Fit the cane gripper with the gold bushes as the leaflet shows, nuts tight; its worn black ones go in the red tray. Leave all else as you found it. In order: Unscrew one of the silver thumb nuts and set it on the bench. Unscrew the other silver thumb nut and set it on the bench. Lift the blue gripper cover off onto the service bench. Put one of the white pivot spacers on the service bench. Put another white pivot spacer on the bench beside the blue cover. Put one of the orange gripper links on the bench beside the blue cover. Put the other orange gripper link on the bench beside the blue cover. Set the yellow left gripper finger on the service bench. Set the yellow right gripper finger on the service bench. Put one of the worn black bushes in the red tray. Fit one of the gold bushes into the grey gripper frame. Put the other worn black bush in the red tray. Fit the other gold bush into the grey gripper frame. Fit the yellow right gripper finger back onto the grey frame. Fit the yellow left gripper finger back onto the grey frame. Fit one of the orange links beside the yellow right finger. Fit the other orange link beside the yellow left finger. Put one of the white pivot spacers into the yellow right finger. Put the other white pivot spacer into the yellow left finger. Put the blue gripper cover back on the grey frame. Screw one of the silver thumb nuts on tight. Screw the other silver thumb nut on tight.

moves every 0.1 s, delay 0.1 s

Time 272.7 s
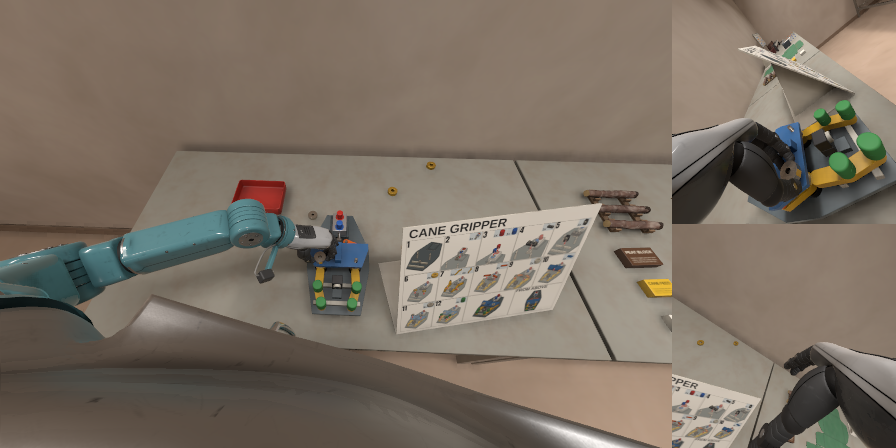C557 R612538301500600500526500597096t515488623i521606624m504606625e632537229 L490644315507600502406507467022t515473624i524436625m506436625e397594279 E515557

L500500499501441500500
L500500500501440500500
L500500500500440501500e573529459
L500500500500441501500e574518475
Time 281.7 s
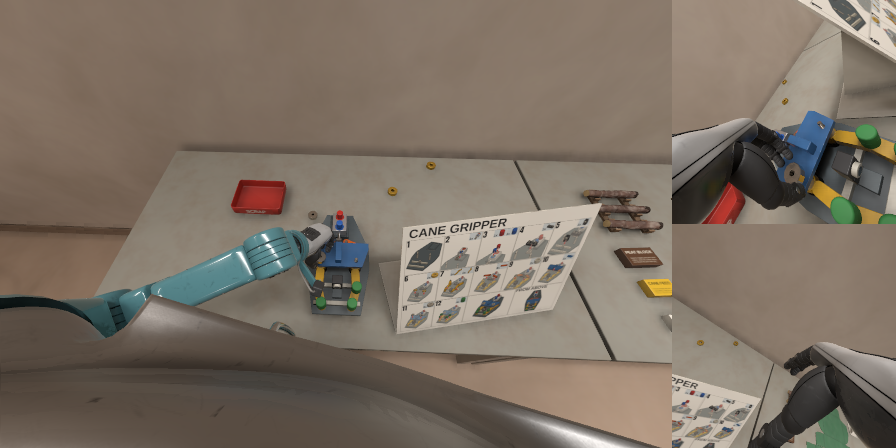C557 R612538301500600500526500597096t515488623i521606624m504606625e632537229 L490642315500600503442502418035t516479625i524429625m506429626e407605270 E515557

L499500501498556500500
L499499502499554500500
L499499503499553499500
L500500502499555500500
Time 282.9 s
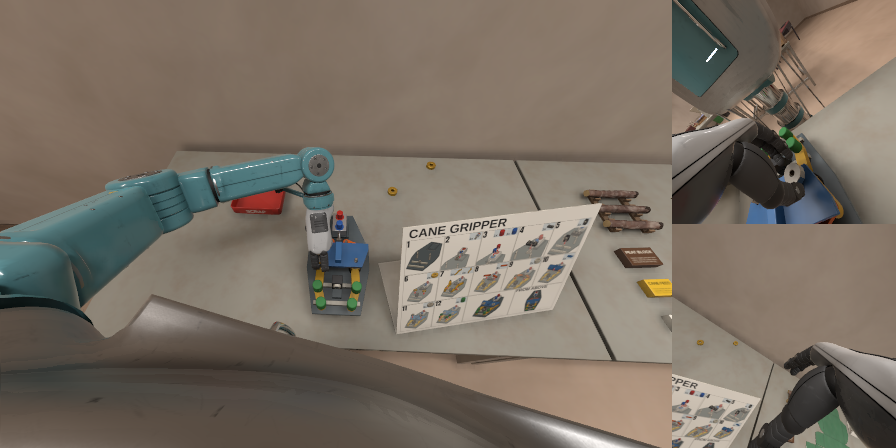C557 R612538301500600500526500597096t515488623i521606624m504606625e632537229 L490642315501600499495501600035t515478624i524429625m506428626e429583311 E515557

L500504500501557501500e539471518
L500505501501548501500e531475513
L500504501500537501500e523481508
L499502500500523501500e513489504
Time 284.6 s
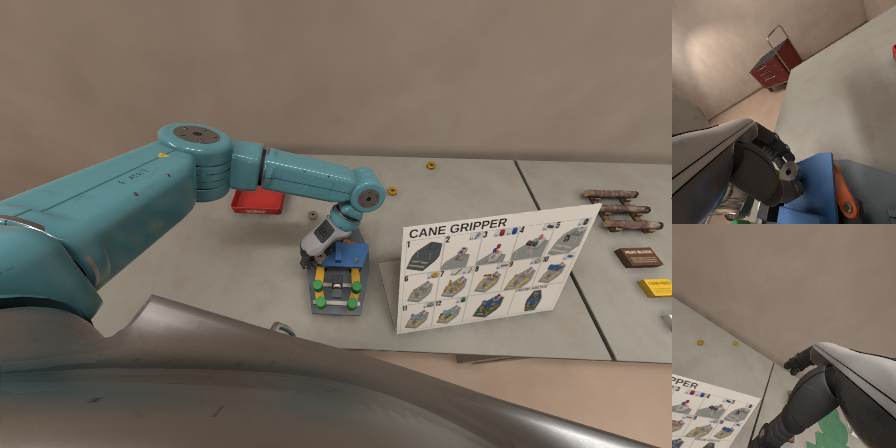C557 R612538301500600500526500597096t515488623i521606624m504606625e632537229 L489644315499600500581500558025t515475625i524435626m506435625e448570318 E515557

Lt502485496i499506498m500507498
L500500500500497500500t501485496i499507498m499508497
L500500500500485500500m499509497
L500500500500471499500t501484496
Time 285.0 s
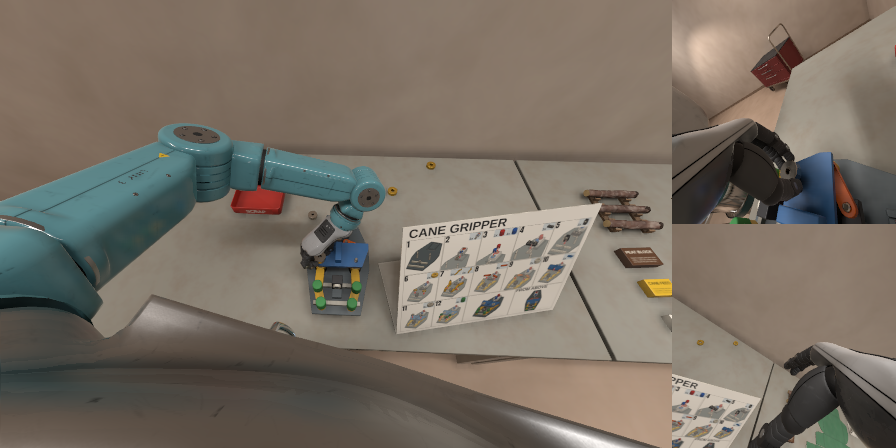C557 R612538301500600500526500597096t515488623i521606624m504606625e632537229 L490644315499600500579500561023t515473625i524436625m506435625e448570318 E515557

L500500500500458499500
L500500500500450500500t502483495i498508497e470505497
L500500500500446500500
L500500500500445500500t502481494i498509497m500509496
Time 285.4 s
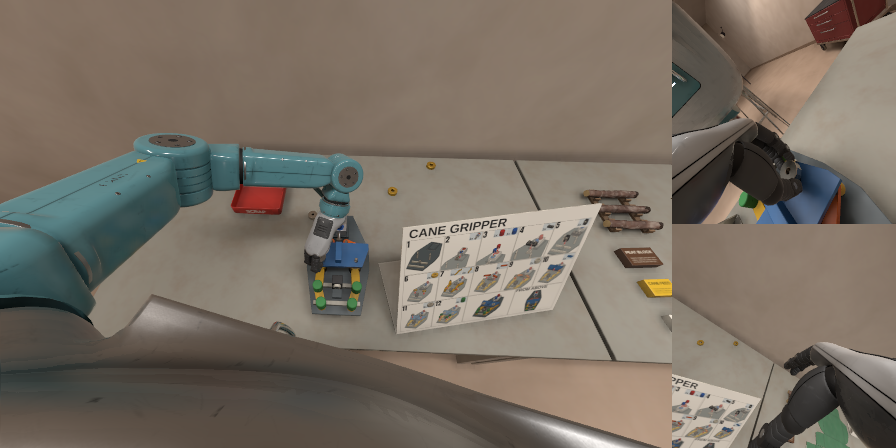C557 R612538301500600500526500597096t515488623i521606624m504606625e632537229 L490644315500600500527500596022t515473624i524435625m506435625e440573318 E515557

L500500500500444500500t502479494i499510497m500510496e453504490
L500500500500444500500
L499500500500444499500
L499500500500445499500e453498481
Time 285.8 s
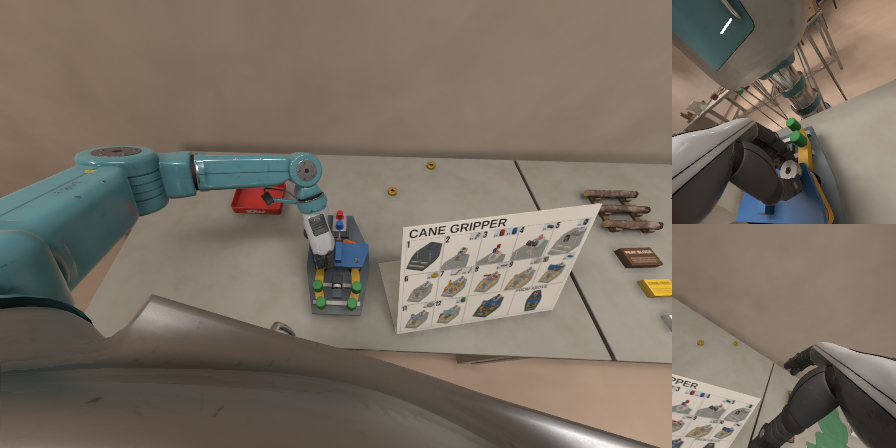C557 R612538301500600500526500597096t515488623i521606624m504606625e632537229 L490644315499600500449499586022t515473624i525436625m506436625e421575313 E515557

L499500500500447500500
L499500500500449500500
L500501499500450500500e471509474
L500501499500451500500e477526464
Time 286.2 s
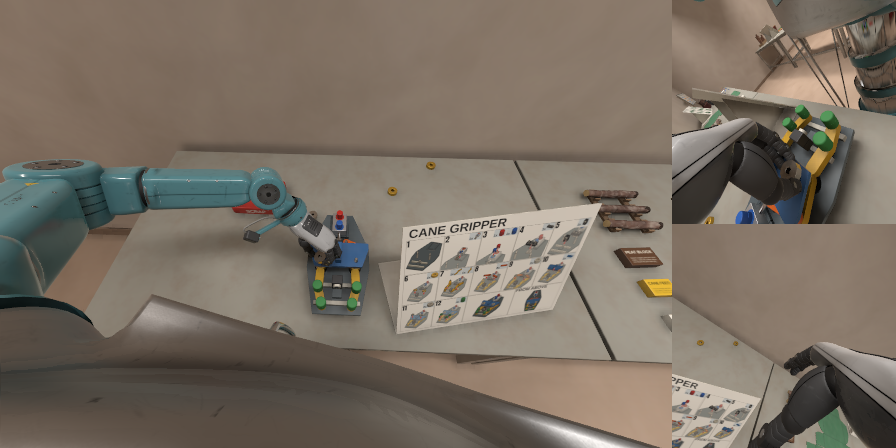C557 R612538301500600500526500597096t515488623i521606624m504606625e632537229 L490644315499600500406499535022t515472624i525436625m506435625e404574306 E515557

L500501499500450500500e486539456
L500501499500448500500
L500500499501446500500
L500500500501444500500
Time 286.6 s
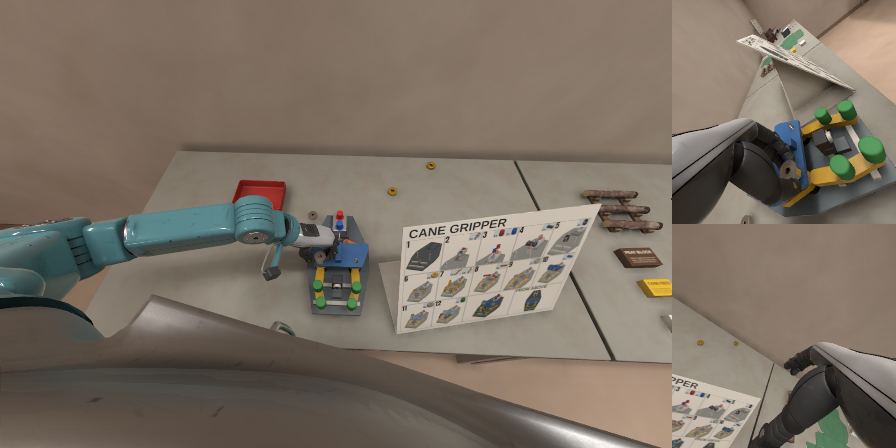C557 R612538301500600500526500597096t515488623i521606624m504606625e632537229 L490644315500600499411500454022t514472624i525436625m506435625e397587290 E515557

L500500500501443500500t504480494m500511496
L500500500501443501500
L500500500500444501500
L500500500500446501500
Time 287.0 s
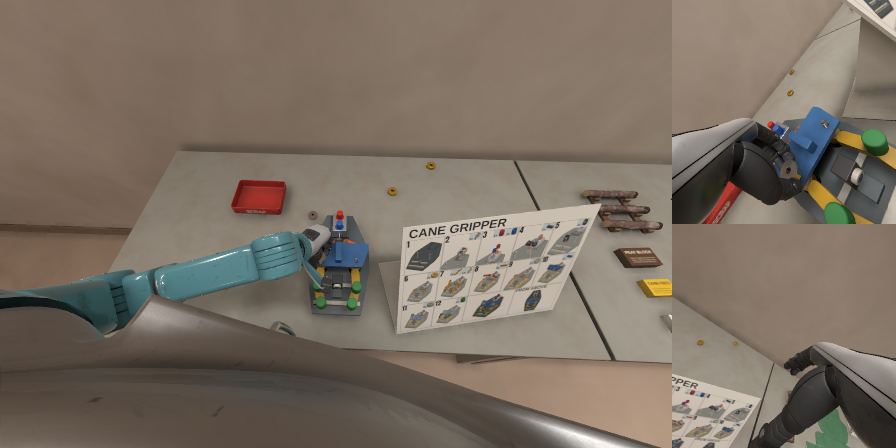C557 R612538301500600500526500597096t515488623i521606624m504606625e632537229 L490644315501600500472500404022t515473625i525436625m506436625e408604276 E515557

L500499500500453501500
L501497500500463502500
L501497500500476502500
hold
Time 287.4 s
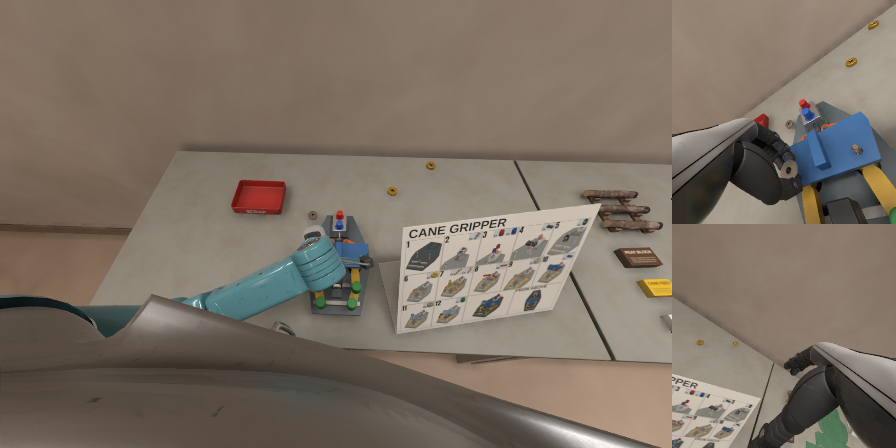C557 R612538301500600500526500597096t515488623i521606624m504606625e632537229 L489644315500600499533499405022t516473625i525436625m506436625e429614267 E515557

L500497500501498500500
hold
hold
L500497500500501500500t502485496i498507498m500507497e499499505
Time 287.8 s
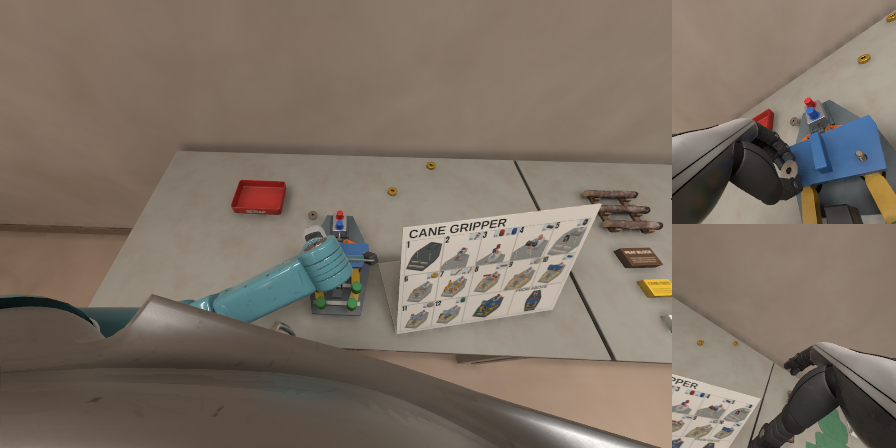C557 R612538301500600500526500597096t515488623i521606624m504606625e632537229 L490644315500600500537500407022t516473625i525436625m506436625e432615266 E515557

L500497500500504500500t501496499i499502499m500502499
L500496500500515500500t500501500i500499500m500499500
L500495500500528500500t500501500i500499500m500499500
L500495500500541500500t500501500i500498500m500498500
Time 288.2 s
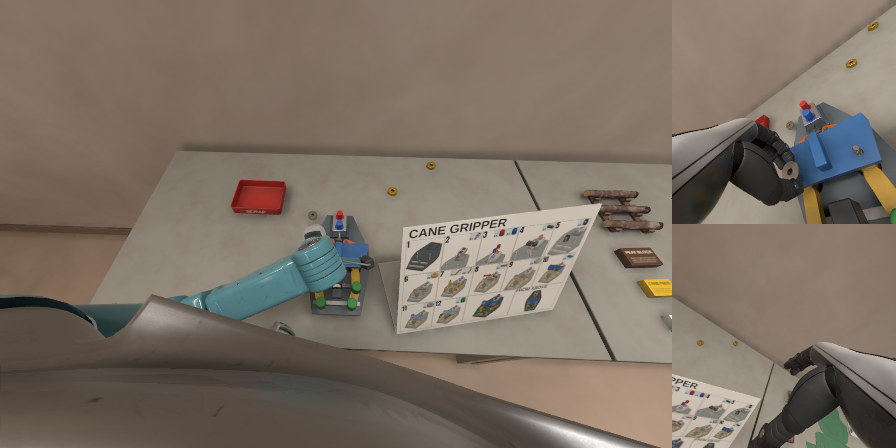C557 R612538301500600500526500597096t515488623i521606624m504606625e632537229 L490643315500600500523500403025t516475625i525434625m506434626e429614268 E515557

L500495500500550500500t500502500i500498500m500498500e446475523
L500497499500556500500t499505500i500494500m500494500e444465529
L500500499499558500500t499504500i500495500
L499501499499558500500t499502500
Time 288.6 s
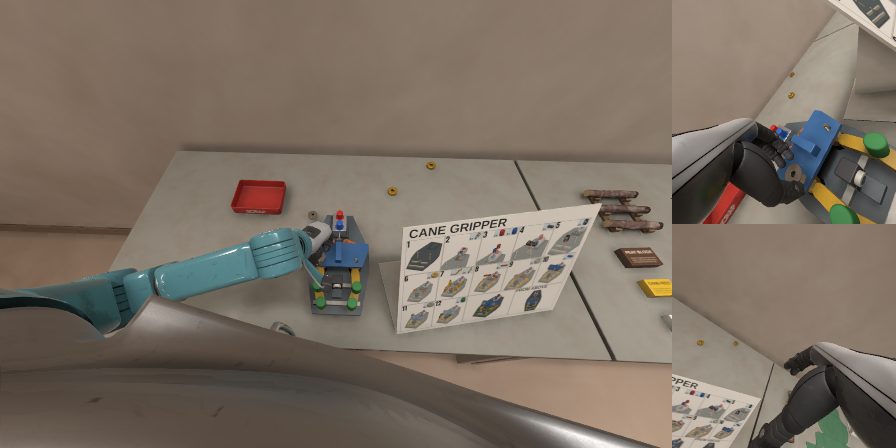C557 R612538301500600500526500597096t515488623i521606624m504606625e632537229 L490641315499600501451501413033t516478625i525430625m506430626e409604276 E515557

L499503499499558500500i499499500
L499505500499555500500
L499506501498551499500
L499505501498543499500e506476528
